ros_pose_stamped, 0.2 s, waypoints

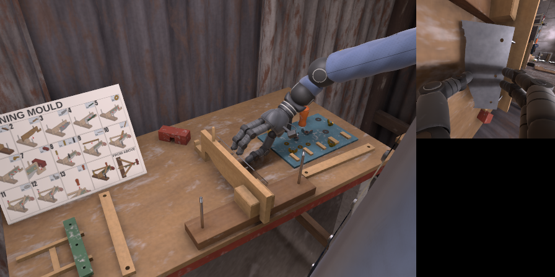R 721 -342 888, 8 82 -57, 0 57 82, 60, tips 0 -39 177, 15 44 178, -15 43 178. Base. Camera 58 247 1593, 67 -45 -59, -58 -82 -3
pose: {position: {x: 0.7211, y: -0.3422, z: 0.8880}, orientation: {x: 0.018, y: 0.886, z: 0.463, w: 0.033}}
gripper: {position: 0.0601}
thumb: {thumb_x: 0.0000, thumb_y: -0.0394, thumb_z: 0.1765}
index: {index_x: 0.0152, index_y: 0.0439, index_z: 0.1781}
middle: {middle_x: -0.0152, middle_y: 0.0425, middle_z: 0.1781}
base: {forward: 0.0000, left: 0.0000, turn_left: 0.000}

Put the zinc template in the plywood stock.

pose: {position: {x: 0.7195, y: -0.3319, z: 0.8894}, orientation: {x: 0.020, y: 0.803, z: 0.593, w: 0.047}}
gripper: {position: 0.0456}
thumb: {thumb_x: 0.0000, thumb_y: -0.0318, thumb_z: 0.1751}
index: {index_x: 0.0152, index_y: 0.0376, index_z: 0.1773}
middle: {middle_x: -0.0152, middle_y: 0.0363, middle_z: 0.1773}
base: {forward: 0.0000, left: 0.0000, turn_left: 0.001}
